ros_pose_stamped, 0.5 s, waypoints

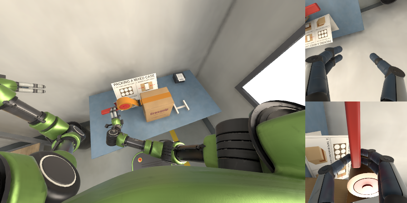R 490 208 267, 100 10 1, -3 18 98, 16, tips 0 -17 145, 12 16 146, -12 15 145. L 511 518 560, 53 -6 -84, 22 97 6, 66, tips 0 42 146, 12 -41 147, -12 -41 147. Base. Camera 101 -9 958, 51 -9 -86, -17 -99 0
right_pose: {position: {x: 0.4899, y: 0.2076, z: 0.2668}, orientation: {x: 0.422, y: 0.564, z: 0.479, w: 0.524}}
right_gripper: {position: 0.0159}
right_thumb: {thumb_x: 0.0000, thumb_y: -0.0173, thumb_z: 0.1449}
right_index: {index_x: 0.0115, index_y: 0.0161, index_z: 0.1457}
right_middle: {middle_x: -0.0115, middle_y: 0.0153, middle_z: 0.1449}
left_pose: {position: {x: 0.5107, y: 0.5180, z: 0.5599}, orientation: {x: 0.113, y: 0.953, z: 0.000, w: 0.280}}
left_gripper: {position: 0.0662}
left_thumb: {thumb_x: 0.0000, thumb_y: 0.0424, thumb_z: 0.1456}
left_index: {index_x: 0.0115, index_y: -0.0409, index_z: 0.1466}
left_middle: {middle_x: -0.0115, middle_y: -0.0410, middle_z: 0.1466}
base: {forward: 0.0000, left: 0.0000, turn_left: 0.000}

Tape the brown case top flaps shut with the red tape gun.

right_pose: {position: {x: 0.4904, y: 0.2006, z: 0.2677}, orientation: {x: 0.421, y: 0.572, z: 0.484, w: 0.510}}
right_gripper: {position: 0.0013}
right_thumb: {thumb_x: 0.0000, thumb_y: 0.0038, thumb_z: 0.1355}
right_index: {index_x: 0.0115, index_y: -0.0017, index_z: 0.1385}
right_middle: {middle_x: -0.0115, middle_y: 0.0002, middle_z: 0.1389}
left_pose: {position: {x: 0.5105, y: 0.5182, z: 0.5600}, orientation: {x: 0.113, y: 0.953, z: 0.000, w: 0.280}}
left_thumb: {thumb_x: 0.0000, thumb_y: 0.0425, thumb_z: 0.1456}
left_index: {index_x: 0.0115, index_y: -0.0417, index_z: 0.1466}
left_middle: {middle_x: -0.0115, middle_y: -0.0415, middle_z: 0.1463}
base: {forward: 0.0000, left: -0.0001, turn_left: 0.000}
